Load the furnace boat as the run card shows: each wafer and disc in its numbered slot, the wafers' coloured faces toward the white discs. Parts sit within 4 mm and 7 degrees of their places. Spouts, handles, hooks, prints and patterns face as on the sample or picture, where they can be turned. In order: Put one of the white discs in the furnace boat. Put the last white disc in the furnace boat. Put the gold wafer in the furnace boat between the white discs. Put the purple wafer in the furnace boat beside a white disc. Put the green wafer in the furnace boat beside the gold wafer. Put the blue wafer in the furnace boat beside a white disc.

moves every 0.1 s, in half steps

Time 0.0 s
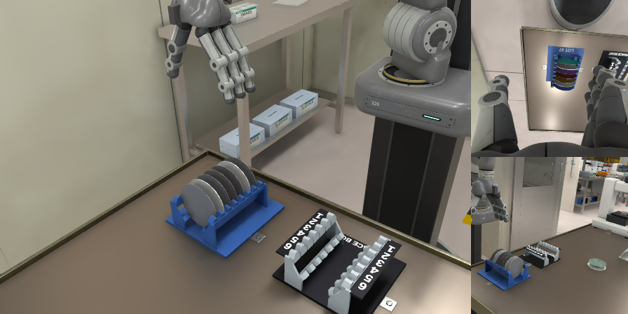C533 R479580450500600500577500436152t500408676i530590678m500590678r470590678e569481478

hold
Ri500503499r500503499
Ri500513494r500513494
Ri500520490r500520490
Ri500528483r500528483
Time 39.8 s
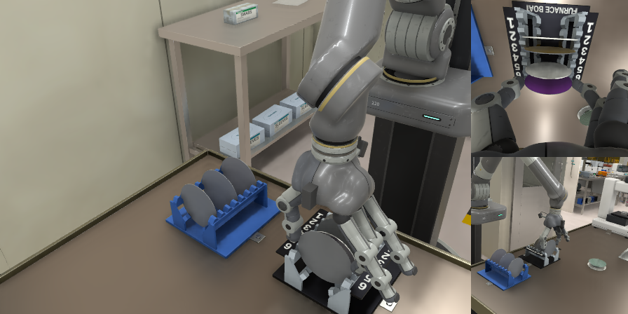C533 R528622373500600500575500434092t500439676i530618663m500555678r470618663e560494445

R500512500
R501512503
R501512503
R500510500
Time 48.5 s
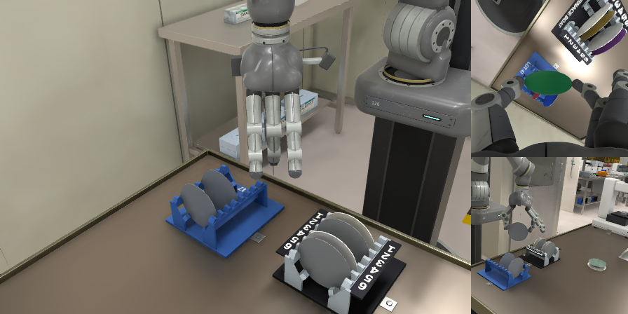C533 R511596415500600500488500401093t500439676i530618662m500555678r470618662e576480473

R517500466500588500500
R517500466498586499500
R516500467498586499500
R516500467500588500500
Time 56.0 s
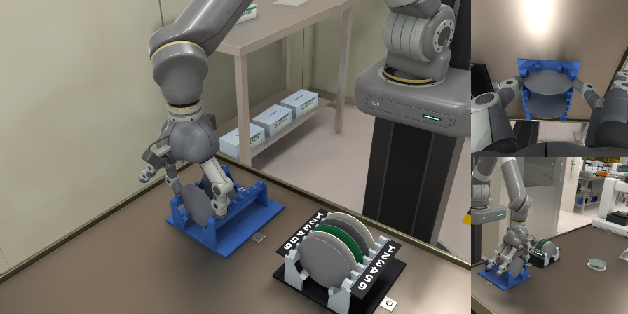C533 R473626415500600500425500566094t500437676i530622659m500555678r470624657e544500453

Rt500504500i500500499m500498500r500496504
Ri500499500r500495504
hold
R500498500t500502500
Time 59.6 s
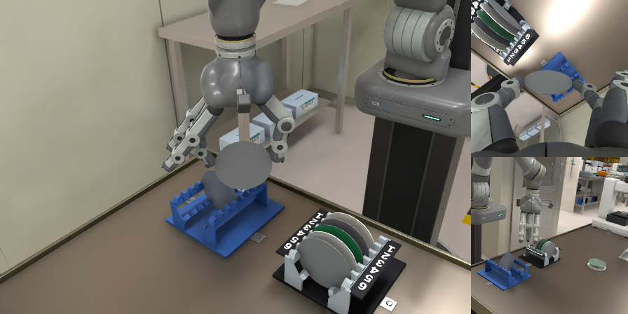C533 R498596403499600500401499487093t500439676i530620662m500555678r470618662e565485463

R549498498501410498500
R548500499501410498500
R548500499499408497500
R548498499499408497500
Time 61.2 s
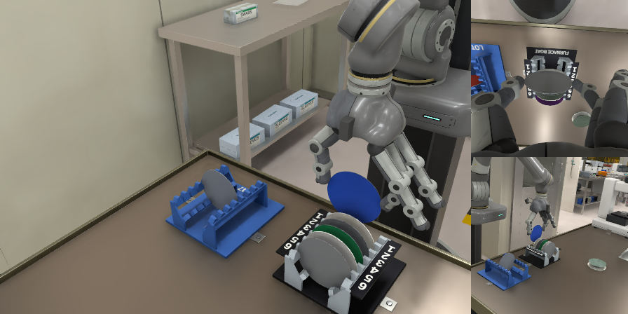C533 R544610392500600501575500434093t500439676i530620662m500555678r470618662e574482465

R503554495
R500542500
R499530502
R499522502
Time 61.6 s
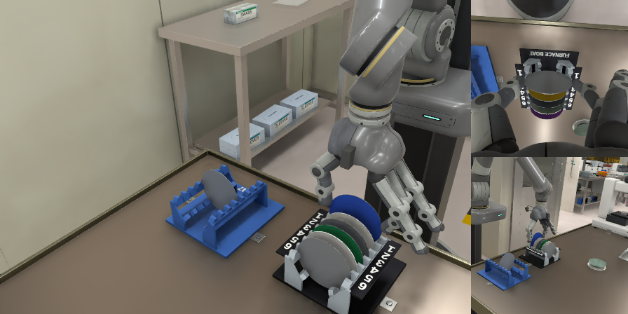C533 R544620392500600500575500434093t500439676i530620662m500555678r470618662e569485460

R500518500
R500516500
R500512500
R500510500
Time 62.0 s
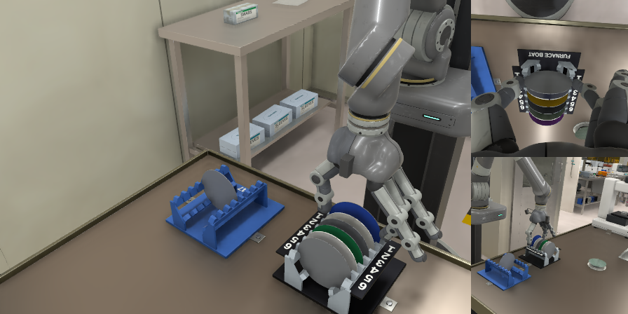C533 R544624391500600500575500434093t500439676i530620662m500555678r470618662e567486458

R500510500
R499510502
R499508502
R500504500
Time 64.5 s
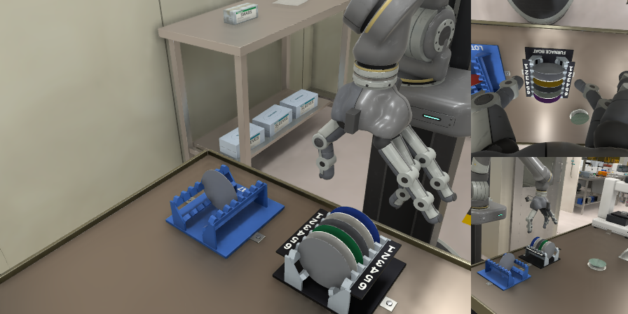C533 R545603393500600499575500434101t500436676i530624657m500561678r470625657e577480468

R523416527
R531428536
R536444540
R532464535
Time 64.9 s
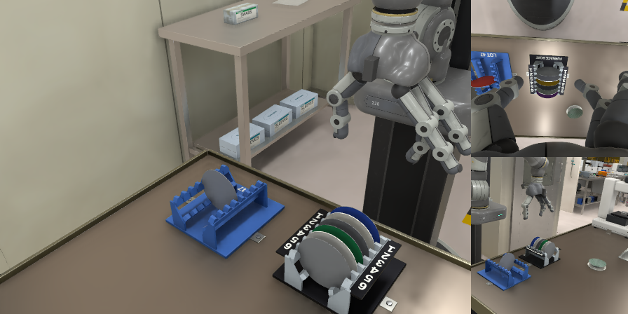C533 R552588400500600499575500434101t500436676i530624657m500561678r470625657e593477478

R523482527
R510494514
R502498504
hold
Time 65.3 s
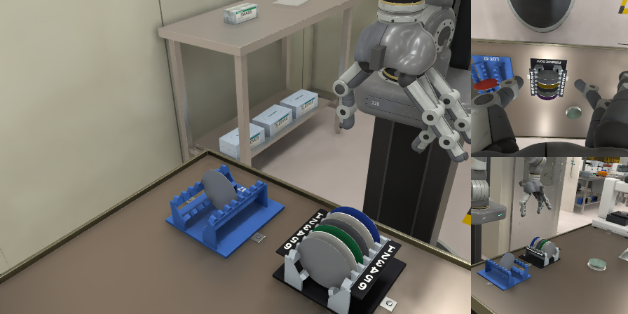C533 R554587403500600500575500434101t500436676i530624657m500561678r470625657e598477482

hold
hold
hold
hold
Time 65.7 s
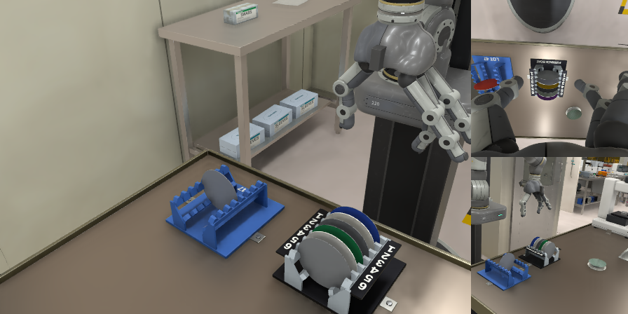C533 R554587403500600500575500434101t500436676i530624657m500561678r470625657e597477482

hold
hold
hold
hold
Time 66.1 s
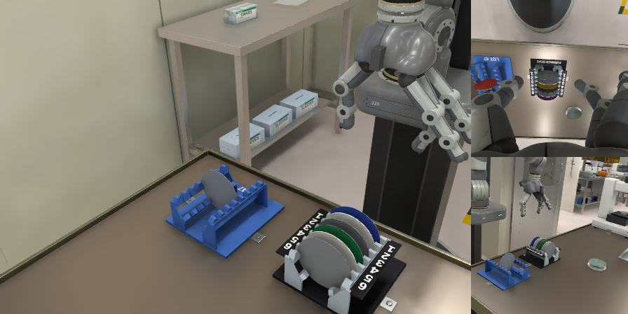C533 R554587403500600500575500434101t500436676i530624657m500561678r470625657e597477482

done
